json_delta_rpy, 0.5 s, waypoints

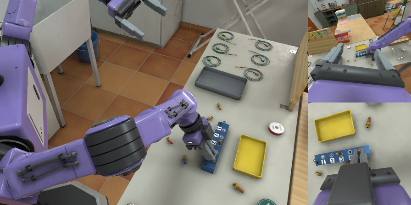R 612 -201 54, 42 -38 -82, -68 -74 0, 8. L 493 61 393, 61 -72 -32, -79 -52 -32, 94. Camera 291 -603 786, 21 66 -72, 96 -29 1

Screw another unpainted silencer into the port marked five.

{"right": {"position": {"x": 3.4, "y": 2.7, "z": 2.8}, "rotation": {"roll": 0.2, "pitch": 0.0, "yaw": -21.0}, "grip": 0.06}, "left": {"position": {"x": 0.5, "y": -0.5, "z": -0.1}, "rotation": {"roll": 0.0, "pitch": 0.0, "yaw": 0.1}}}
